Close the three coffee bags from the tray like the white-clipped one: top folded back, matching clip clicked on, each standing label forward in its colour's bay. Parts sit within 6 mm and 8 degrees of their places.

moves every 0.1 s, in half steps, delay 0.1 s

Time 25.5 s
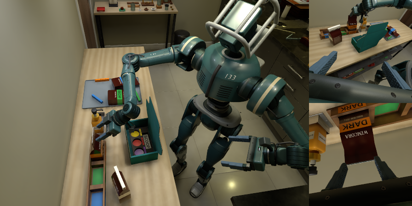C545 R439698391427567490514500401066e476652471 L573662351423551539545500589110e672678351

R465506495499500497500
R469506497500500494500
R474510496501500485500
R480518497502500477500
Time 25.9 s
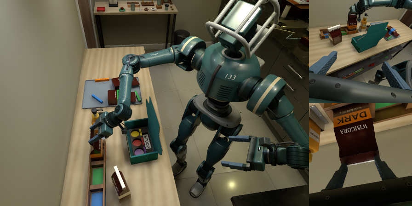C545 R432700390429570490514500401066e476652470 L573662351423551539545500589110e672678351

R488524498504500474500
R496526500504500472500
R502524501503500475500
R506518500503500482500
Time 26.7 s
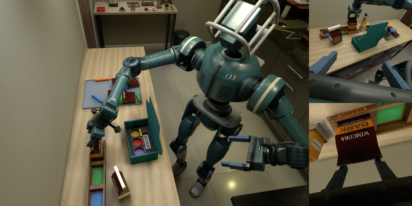C545 R430707390451587493514500401066e477653466 L573662351423551539545500589110e672678351

R506448500500502500540
R503428499494504500540
R496426499485506501540
R485438494477510500500
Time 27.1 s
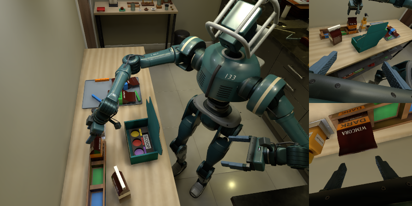C545 R431695390450586491512496401080e476647468 L573662351423551539545500589110e672678351

R478452491470514499500
R474458490466516500500
R474460490465514502500
R474460490467514502500
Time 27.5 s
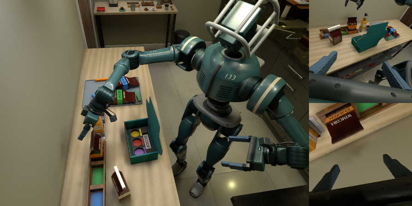C545 R426684388449583476501473404107e475646473 L573662351423551539545500589110e672678351

R472460489468514501500
R472458489466514500500
R473458492466514500500
R474460496466514500500
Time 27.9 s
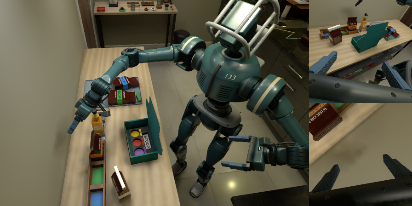C545 R420675386445575462491450414107e474646477 L573662351423551539545500589110e672678351

R475462497466514500500
R476466502466514500500
R476468506467514498500
R479472511467512498500
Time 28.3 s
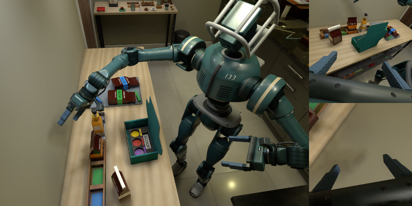C545 R414666386441564450482430431107e474647482 L573662351423551539545500589110e672678351

R482474514467512498500
R481478521465512495500
R484484526466512493500
R485488533466510493500
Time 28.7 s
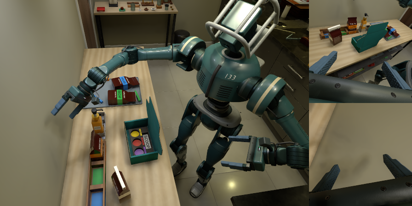C545 R410661390437551441473415454107e474651490 L573662351423551539545500589110e672678351

R486492537466510493500
R488496543465510491500
R490500548466508489500
R494506555466508489500
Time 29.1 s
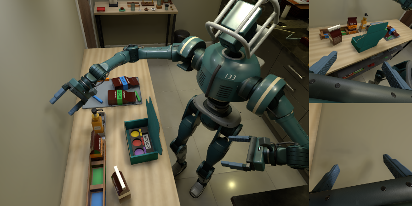C545 R407659399435539434465408480107e475655502 L573662351423551539545500589110e672678351

R495510562466508489500
R496516567466506489500
R497518570466504487500
R498520572466504487500
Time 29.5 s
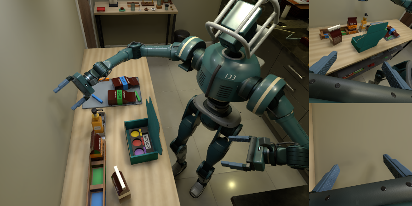C545 R406662413434527429457410506107e480658518 L573662351423551539545500589110e672678351

R497520574466506487500
R498520572466506487500
R497518570468504488500
R497516563472504489500
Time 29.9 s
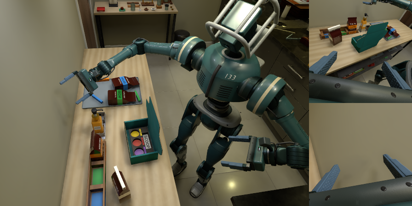C545 R405666431433513426449421533107e487659531 L573662351423551539545500589110e672678351

R500516556474504490500
R502518552475504488500
R502520556475506488500
R501522565473508487500
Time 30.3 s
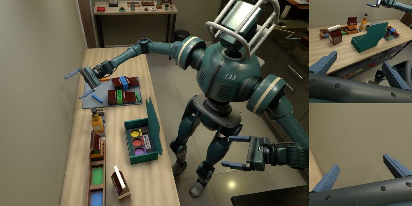C545 R405669443432504427444433549107e495666537 L573662351423551539545500589110e672678351

R505526570472510485500
R510530574470512482500
R516534575473514481500
R522538572476516480500
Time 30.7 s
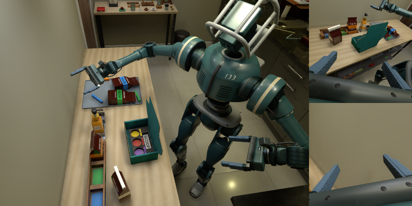C545 R407675457427498432441451564107e507676543 L573662351423551539545500589110e672678351

R527542570477518476500
R531546563480518475500e575558505
R538550557486520475500e582568493
R544552553489522472500e584570483
